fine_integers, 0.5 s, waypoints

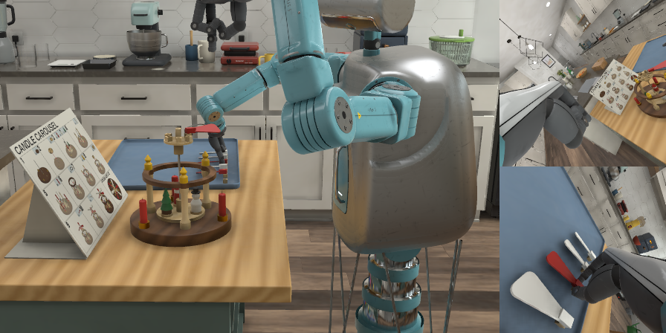R 466 -558 31, -26 -2 -97, 6 -100 0, 2, tips 15 35 125, 16 59 126, 6 43 74. L 420 316 502, 23 -11 -97, -87 42 -25, 0, tips 21 -44 80, 17 -47 124, 6 -43 74. Base. Camera 327 1444 626, 2 -96 -30, -100 -2 0
46601,-55793,3090,31033,918,-4042,164,1516,3454,12466,1577,5900,12601,644,4337,7411,42043,31586,50239,-15964,25296,-3322,0,2111,-4408,8022,1739,-4659,12411,643,-4347,7428,0,0,0

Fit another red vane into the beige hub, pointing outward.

46635,-55714,5012,31034,923,-4047,0,1611,4457,12060,1776,4518,12141,647,4347,6932,42045,31587,50236,-15963,25298,-3320,0,2166,-4481,8105,1687,-4766,12506,664,-4329,7475,-1,-3,1
